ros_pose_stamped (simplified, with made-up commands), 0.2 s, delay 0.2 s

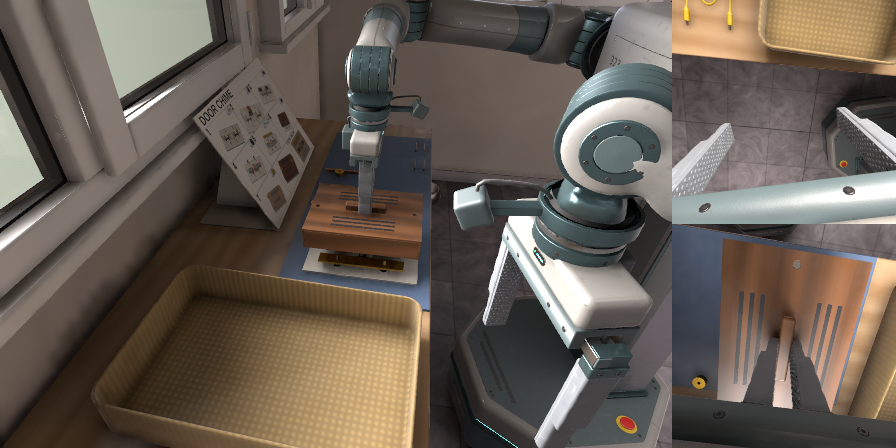R 606 48 882, 0 0 -100, 24 97 0, 15. L 503 486 975, 0 0 -100, 0 -100 0, 128. Base. Camera 704 732 1351, -5 -80 -60, -100 6 0
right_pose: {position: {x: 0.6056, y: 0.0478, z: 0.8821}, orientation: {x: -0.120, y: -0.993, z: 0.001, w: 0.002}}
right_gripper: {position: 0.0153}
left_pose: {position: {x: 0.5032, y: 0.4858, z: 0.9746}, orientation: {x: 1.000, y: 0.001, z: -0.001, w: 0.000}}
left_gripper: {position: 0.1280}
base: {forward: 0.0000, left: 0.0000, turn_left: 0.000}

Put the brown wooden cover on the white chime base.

right_pose: {position: {x: 0.6052, y: 0.0477, z: 0.8409}, orientation: {x: -0.120, y: -0.993, z: 0.001, w: 0.002}}
right_gripper: {position: 0.0002}
left_pose: {position: {x: 0.5033, y: 0.4856, z: 0.9745}, orientation: {x: 1.000, y: 0.001, z: -0.001, w: 0.000}}
base: {forward: -0.0001, left: 0.0000, turn_left: 0.000}
